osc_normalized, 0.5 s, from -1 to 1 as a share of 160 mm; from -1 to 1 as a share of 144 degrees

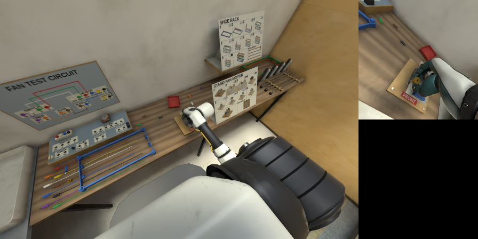R 422 -307 894, -1 0 -100, 100 9 -1, 16, tips 15 31 124, 24 62 126, 7 63 125, -10 40 66, -22 40 59. Base. Head -29 55. Camera 53 -36 1553, 50 -28 -82, -49 -87 0

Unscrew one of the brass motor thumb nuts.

[0.003, -0.011, 0.000, 0.002, 0.000, 0.386, 1.00, 0.015, 0.160, -0.076, -0.015, -0.086, -0.037, -0.004, -0.080, -0.039, 0.001, -0.002, -0.037, 0.005, -0.001, -0.025, 0.000, 0.000, 0.000, 0.000, 0.000]
